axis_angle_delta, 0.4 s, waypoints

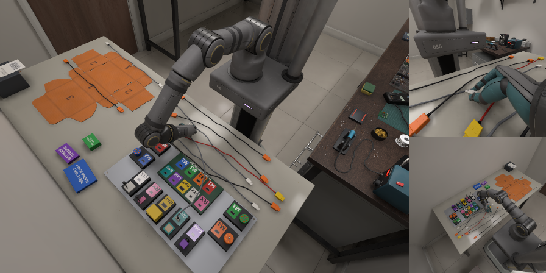R 383 -8 27, -58 -40 -71, -60 80 5, 0, tips 11 29 105, 14 45 106, 6 37 55. Base. Camera 747 357 696, -45 -36 -82, -67 74 5

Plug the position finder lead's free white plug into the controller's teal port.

position: -0.1 -0.2 -1.5; rotation: 0.15 0.56 0.81 0.4; thumb: 0.2 0.8 -0.2; index: 0.1 -0.7 -0.2; middle: 0.0 0.0 0.0
base: 0.1 0.0 0.0
